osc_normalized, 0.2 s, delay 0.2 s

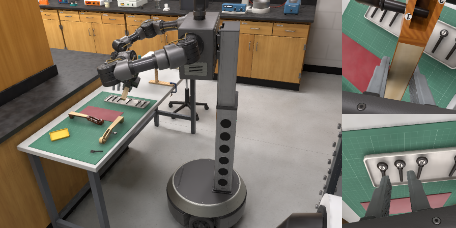R 632 -120 867, 1 42 -91, -100 4 0, 24. L 486 48 956, 43 -38 -82, -90 -14 -41, 27. Base. Camera -165 1629 1759, 20 -84 -51, -98 -21 -4

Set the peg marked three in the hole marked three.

[0.002, -0.004, -0.002, 0.000, 0.000, 0.000, 0.56, 0.002, -0.001, -0.003, 0.003, -0.017, -0.029, 1.00, 0.000, 0.000, 0.000]
